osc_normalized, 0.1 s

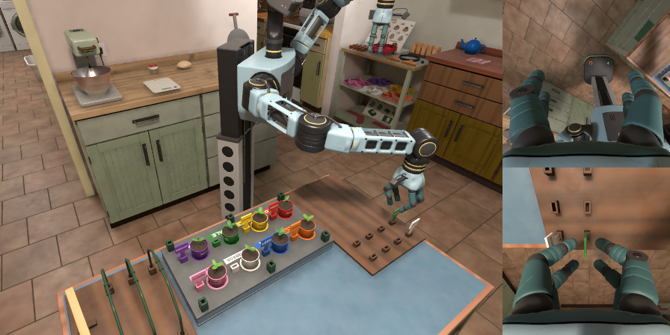R 595 -307 103, 0 0 -100, -82 57 0, 24, tips 19 -20 131, 19 20 131, -19 20 131, -19 -20 131. L 415 186 464, 0 0 -100, 0 -100 0, 112, tips 19 66 131, 19 -66 131, -19 -66 131, -19 66 131. Base. Camera 422 -1180 753, -30 77 -57, 93 37 1

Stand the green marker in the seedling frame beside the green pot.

[0.001, 0.003, -0.047, 0.000, 0.001, -0.007, 0.71, 0.000, 0.000, 0.000, 0.000, 0.000, 0.000, 0.000, 0.000, 0.000, 0.000, 0.000, 0.000, 0.000, 0.000, 0.000, 0.000, 0.000, 0.000, -1.00, 0.000, 0.000, 0.000, 0.000, 0.000, 0.000, 0.000, 0.000, 0.000, 0.000, 0.000, 0.000, 0.000, 0.000, 0.000]
